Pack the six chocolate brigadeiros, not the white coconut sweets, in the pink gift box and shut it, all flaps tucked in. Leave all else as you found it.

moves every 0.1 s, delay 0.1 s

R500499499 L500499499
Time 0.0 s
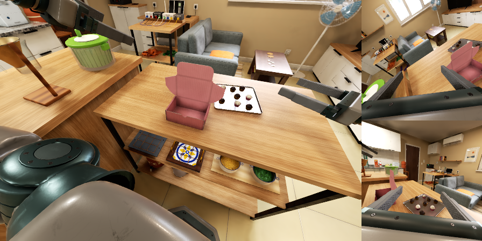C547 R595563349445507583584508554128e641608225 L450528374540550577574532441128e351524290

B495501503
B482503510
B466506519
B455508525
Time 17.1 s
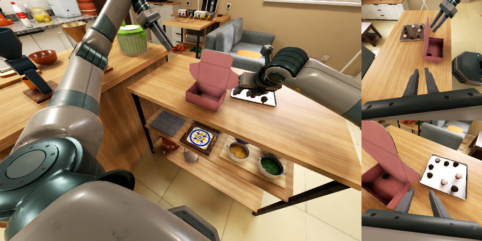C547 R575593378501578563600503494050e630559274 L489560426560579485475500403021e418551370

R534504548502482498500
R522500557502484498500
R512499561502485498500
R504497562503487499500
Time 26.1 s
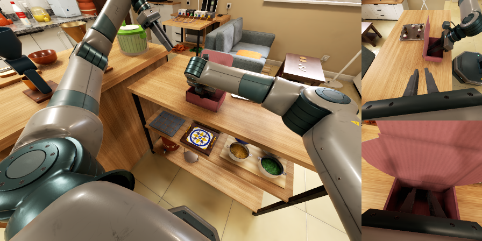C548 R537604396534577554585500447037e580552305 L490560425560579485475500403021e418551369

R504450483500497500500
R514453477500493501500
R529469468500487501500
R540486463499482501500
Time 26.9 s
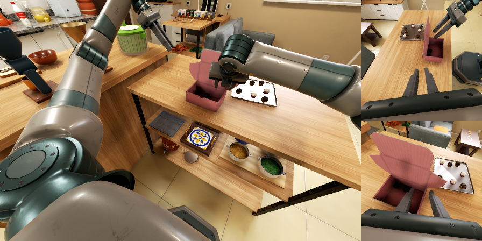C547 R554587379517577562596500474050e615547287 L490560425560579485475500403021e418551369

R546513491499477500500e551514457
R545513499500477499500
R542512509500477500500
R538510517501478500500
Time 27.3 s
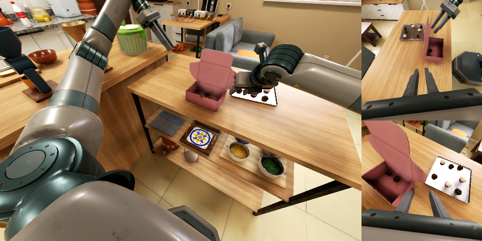C547 R572591377498577563600499504050e631550273 L489559426560579485475500403021e418550370

R533506528502478500500
R527503537502478500500
R519500546502478500500
R511497549502479501500
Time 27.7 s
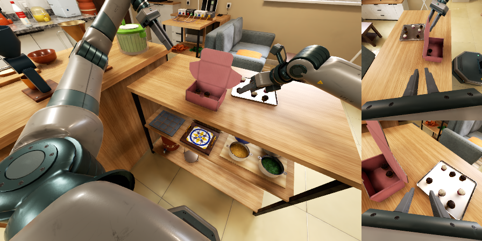C547 R582593389481577561595500530050e632554272 L489559426560579485475500403021e418550370

R505495544502483501500
R502496533502488501500
R500497519
hold
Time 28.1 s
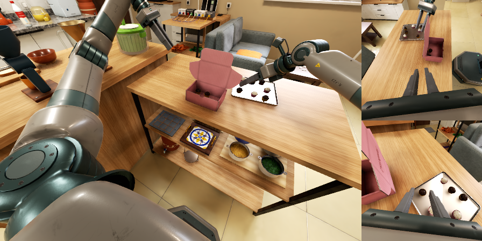C548 R583592401470576558589501545050e624556280 L489559425560579485475500403021e418550369

R500498501501499499500
hold
hold
hold
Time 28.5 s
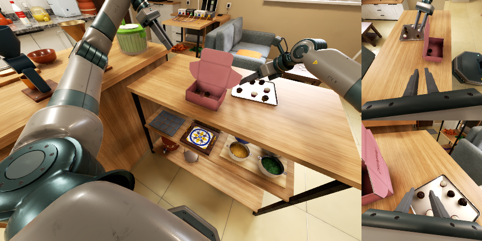C547 R583592402469575558588500547050e623556281 L489559425560579485475500403021e418550370

R499509500500500500497
R498519502500500500496
R497527504
R497528505500500500497
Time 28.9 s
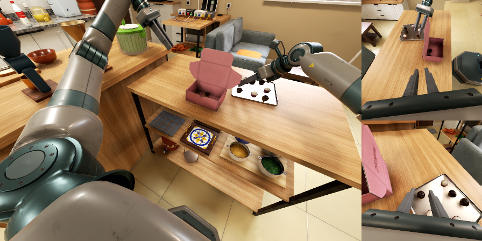C547 R583597403469575558588500547046e622558282 L489559425560579485475500403021e418550370

R497525503
R498521502
R499513501
hold
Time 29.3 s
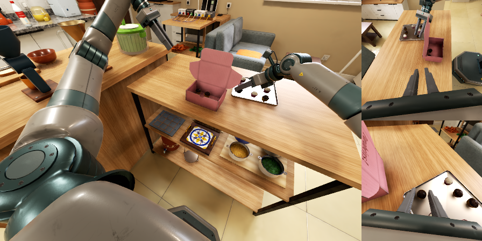C547 R582606405469576558588500547043e621563282 L489559425560579485475500403021e418550370

hold
R500499498500500500497
R500499498500500500496
hold
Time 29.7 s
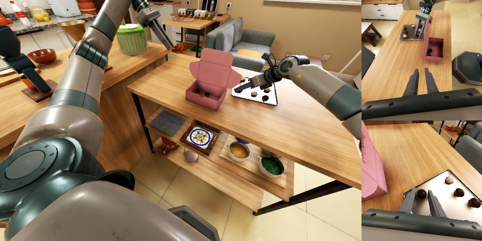C547 R582606405469576558588500547039e620563283 L489559425560579485475500403021e418550370

R500499499501501500497
hold
R500498499500500500497
R500498498
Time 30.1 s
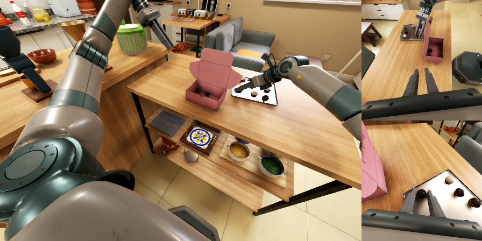C547 R582606405470575558589500546033e621563282 L489559425560579485475500403021e418550370

R500498498500500500497
hold
hold
R500499499500500500496
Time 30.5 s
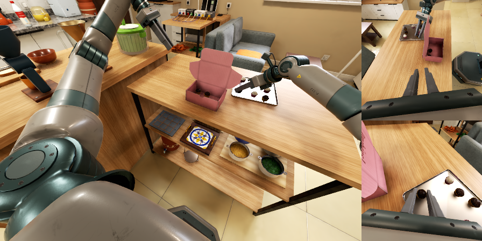C547 R582606405470575558589500546032e621563282 L489559425560579485475500403021e418550370

R500499499500500500509
hold
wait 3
R500488497
R500476494500501500500
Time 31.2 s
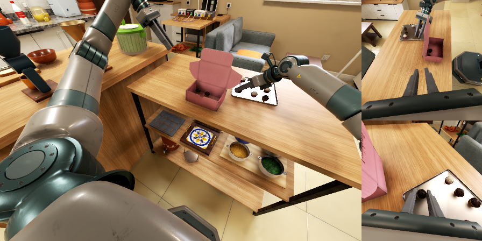C547 R582606405470576558589500546032e621563282 L489559425560579485475500403021e418550370

R500465482500506499500
R500463469500511498500
R498470456500516498500
R496480449499518498500
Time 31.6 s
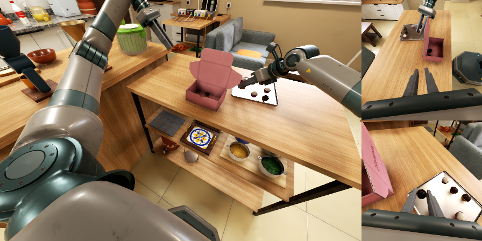C547 R582594397478576561593498536032e628555276 L489559425560579485475500403021e418550370

R491489448499520498500
R486493451499521498500
R479493459499522498500
R473491467498522498500
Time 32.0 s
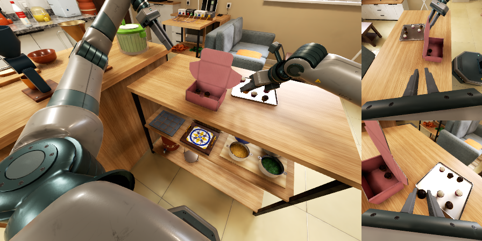C547 R577591380495576564599496512032e633549271 L489559426560579485475500403021e418550370

R467488477498522498500
R463486485499522498500
R461485495500522498500
R460485503500522498500
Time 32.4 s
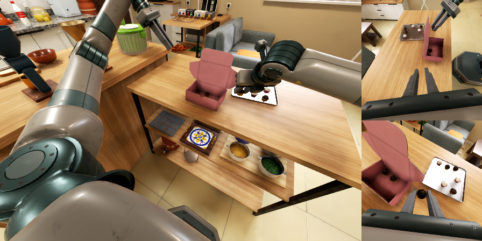C547 R565587375514577562599494486032e623543281 L489559426560579485475500403021e418550370

R460488512500522498500
R460493520500522498500
R462499525500521498500
R465504526501519498500
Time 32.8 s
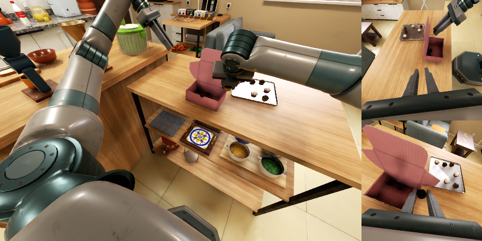C547 R552584381531577555592491461032e601538295 L490559425560579485475500403021e419550370

R473506523501515498500
R481507517501511498500
R490505510501506499500
hold
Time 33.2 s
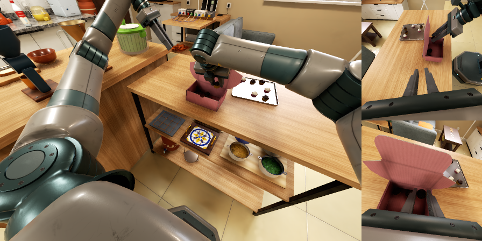C548 R544587388541576550584489447032e584539302 L490559425560579485475500403021e419550369

hold
hold
hold
hold
R503508500
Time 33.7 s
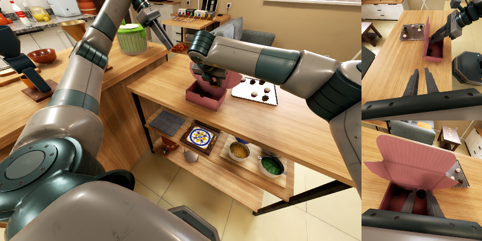C547 R544587389541576550584490447032e584539303 L490559425560579485475500403021e419550370

R506518501500501500500
R508529501
R508533501
R508533501
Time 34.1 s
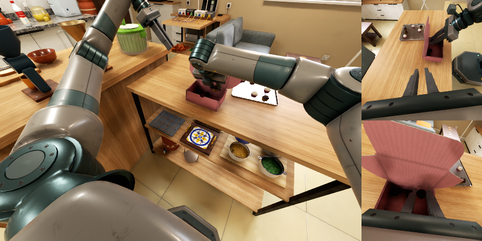C548 R546597390541576550584490446032e585544303 L490559425560579485475500403021e419550370

R506531500
R504525499
R502519499
R501510499
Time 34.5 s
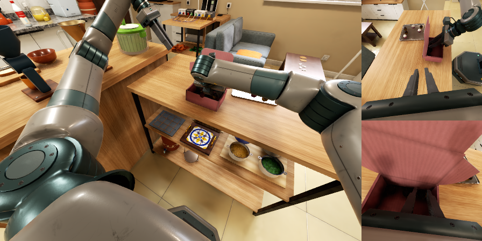C548 R548605390541576550584490447032e586550303 L490559425560579485475500403021e419550369

R501505498500500500510
R500500498500500500505
hold
R500499499
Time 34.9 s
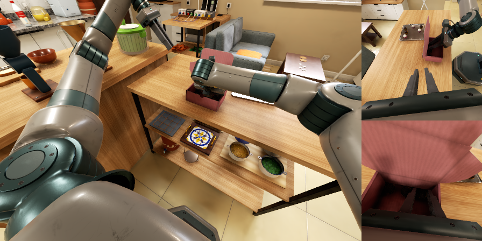C547 R548607390542576550584489446037e586551303 L490559425560579485475500403021e419550370

hold
hold
R500489499
R499477498
R495463497
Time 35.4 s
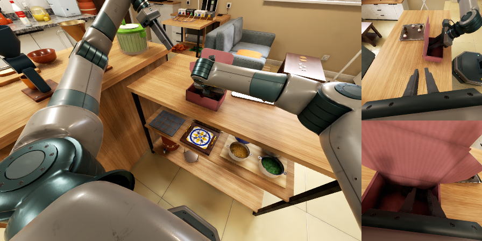C548 R548604390541576550584489446037e586549303 L490559425560579485475500403021e419550369

R492455494500499500513
R496451489500497501500
R505454482500494501500
R523469474499490502500
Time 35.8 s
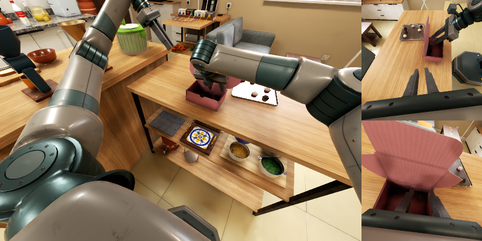C548 R546589387539576551586490449050e588540301 L490559425560579485475500403021e419550369

R538486469499486503500
R549502469498483504500
R555510473498481504500e577511456
R558512481498481503500e570514454
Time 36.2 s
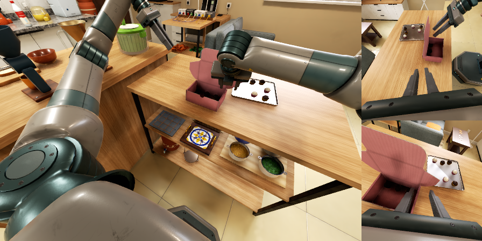C547 R560587377526578556594493466050e611541289 L490559425560579485475500403021e419550370

R559512488498481503500
R560511497498481503500
R561508505498481503500
R561505512498482503500
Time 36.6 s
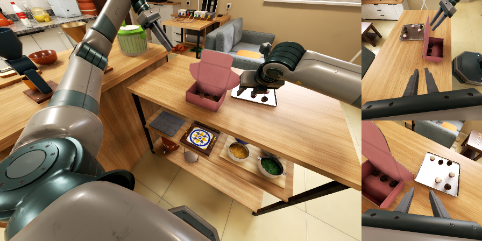C547 R581592376510580558599496489050e631547273 L490560426560579485475500403021e418551370

R560503515499483503500
R558502517499484503500
R554501516500485502500
R544500514500488501500
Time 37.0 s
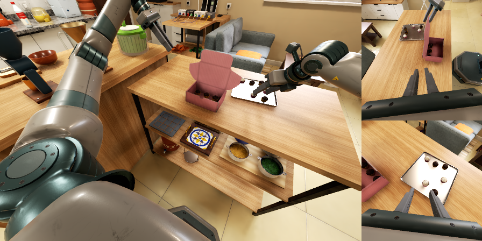C547 R603593382494582557599500510050e637551265 L489560426560579485475500403021e418551370

R532500509500491501500
R518499505
hold
hold
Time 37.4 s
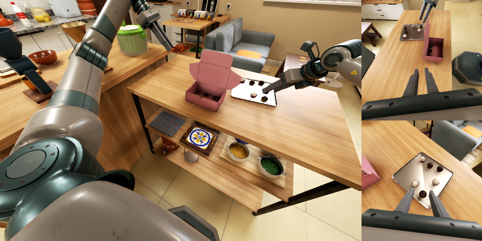C547 R609594384490582557599501516050e638552264 L489560426560579485475500403021e418551369

R501499499
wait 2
R501510501500499500497
R503520503500499500496
R503528504
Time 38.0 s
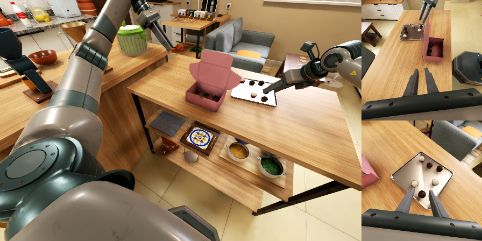C547 R610598385490582557599500517046e638554265 L489560426560579485475500403021e418551370

R503529504500500500497
R501527503
R500522503
R500514501
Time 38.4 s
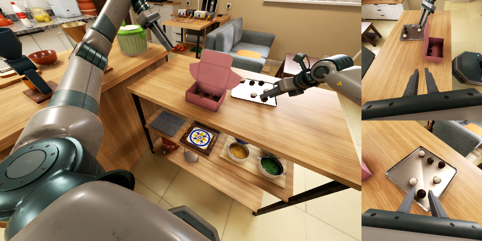C547 R610607386490582556599500517043e637559265 L489560425560579485475500403021e418551369

hold
R500500499
R500499499501500500497
R500498499501500500496
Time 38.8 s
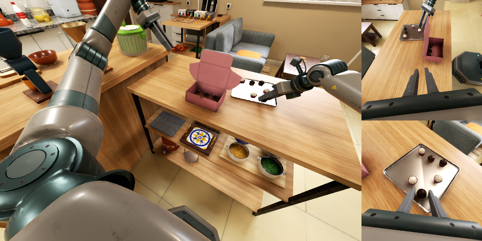C547 R610608387490582557599500517040e637561266 L489560425560579485475500403021e418551369

hold
R500499499500500500497
hold
R500499498500500500497
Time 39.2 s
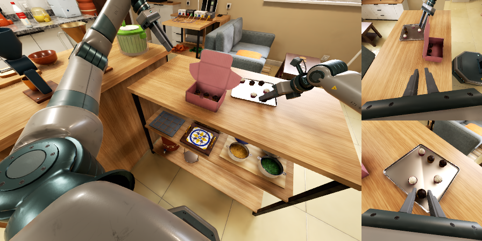C547 R610608387490582557599500517036e637561265 L489560426560579485475500403021e418551369

hold
R500498498500500500497
hold
hold
R500499499
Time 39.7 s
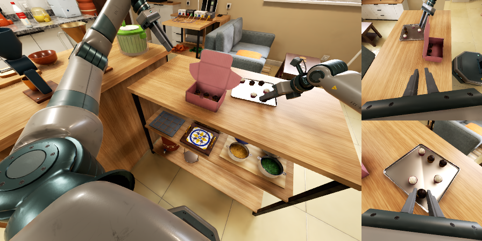C547 R610608387490582557599500517032e637560265 L489560425560579485475500403021e418551369

hold
R500499499500500500496
R500499499500500500509
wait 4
R498487498500501500500
R495475496
R484463491500504500500
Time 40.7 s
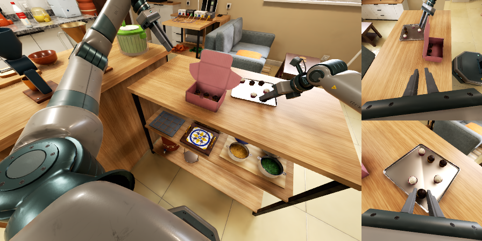C547 R610606387490582557599500517032e637559266 L489560425560579485475500403021e418551369

R471460485499507501500
R458465480499510501500e496475505
R448474477498511502500e493477508
R442483476498512502500
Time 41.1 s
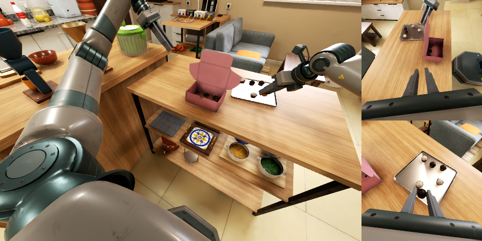C547 R600594382495582557600501508032e636550267 L489560425560579485475500403021e418551370

R439488477498513502500
R438490480498515502500
R437490486498515502500
R436490494499516503500
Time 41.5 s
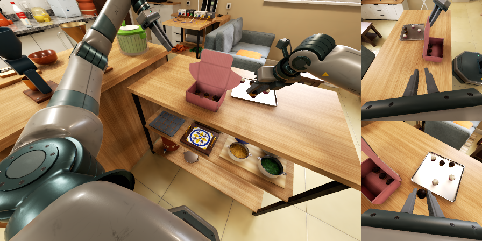C547 R579589375502583555600503492032e629544274 L489560426560579485475500403021e418551370

R436490502500516503500
R437490510500516503500
R438492516500516502500
R439496521501516502500
